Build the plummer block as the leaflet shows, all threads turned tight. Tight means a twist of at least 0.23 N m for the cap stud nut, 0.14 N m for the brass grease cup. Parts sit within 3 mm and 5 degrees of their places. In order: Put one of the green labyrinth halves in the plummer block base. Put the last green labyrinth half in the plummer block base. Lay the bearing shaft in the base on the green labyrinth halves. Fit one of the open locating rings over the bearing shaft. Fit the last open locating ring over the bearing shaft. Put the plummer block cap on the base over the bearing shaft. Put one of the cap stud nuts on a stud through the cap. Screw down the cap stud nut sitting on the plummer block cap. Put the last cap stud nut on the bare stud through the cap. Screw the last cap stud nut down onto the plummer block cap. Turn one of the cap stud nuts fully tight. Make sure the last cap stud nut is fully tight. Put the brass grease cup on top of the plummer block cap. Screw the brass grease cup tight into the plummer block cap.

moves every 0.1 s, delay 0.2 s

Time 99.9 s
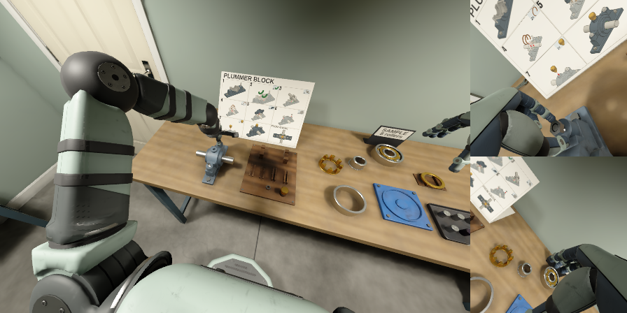C552 R610567309500600499525501597081t513490603i518589604m503590605r489590602e613534224 L480629376500600499515499401013t513479605i512442606m505464561r492467554e448533312 E514552

L500500498500464500500t501488496i502512496m500500498r500500498
L499500499500490500500t501488496i502512496
L498499499500522500500t501488496i502513495m500500497r500500497
L498499499500546499500t502484495i503516494m500500497e458481498
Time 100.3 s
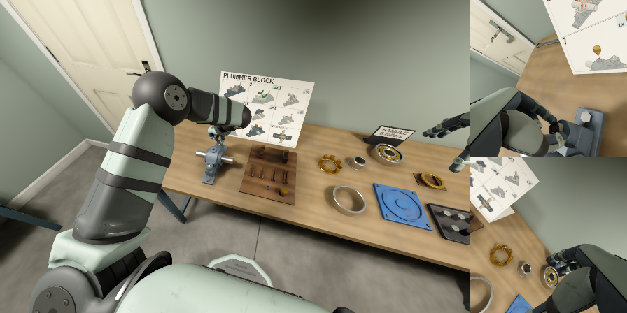C552 R610567308500600499525501597081t513490603i518589604m503590605r489590602e612534223 L480629376500600500570500429006t513474604i513447605m505463562r492467555e467541314 E514552

L498499498500557499500t502483494r500500498
L499498498501560499500t502482493i503517493m500500497r500500498
L500498499501560499500r500500498
L500498499500561499500t501483494i501518493m500500497r500500498
